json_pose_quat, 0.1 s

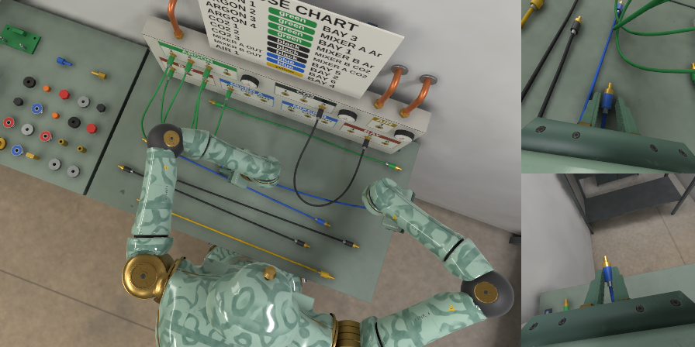R 445 -341 979, 1 -64 -77, -100 -1 0, 15. L 426 214 836, 0 65 -76, 100 0 -1, 28. Base. Camera 254 35 2072, 15 5 -99, 35 -94 0
{"right": {"position": [0.445, -0.341, 0.979], "rotation": [0.241, 0.667, -0.662, 0.243], "gripper": 0.015}, "left": {"position": [0.426, 0.214, 0.836], "rotation": [0.245, -0.665, -0.662, -0.242], "gripper": 0.028}, "base": [0.000, 0.000, 0.000]}

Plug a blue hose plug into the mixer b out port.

{"right": {"gripper": 0.000}, "left": {"position": [0.426, 0.214, 0.835], "rotation": [0.244, -0.666, -0.662, -0.241], "gripper": 0.000}}
